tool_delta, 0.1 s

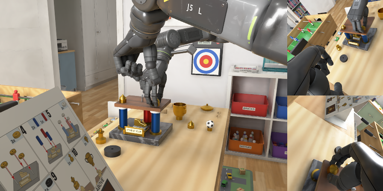R 42 240 849, 0 100 1, -53 1 -85, 17, tips 16 31 124, 24 62 125, 6 63 125, -10 40 58, -21 40 53. L 2 125 579, 12 99 8, 53 0 -85, 28, tips 16 -17 107, 16 -76 108, 6 -44 74, -10 -40 66, -21 -39 60. Base. Camera 1125, 0 25 97, 100 0 0

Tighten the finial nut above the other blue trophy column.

R499500499500500540485t501521493i499491497m500488495r500501499l500501498 L500500500500500500499t500500500i500500500m500500500r500500500l500500500 B500500500
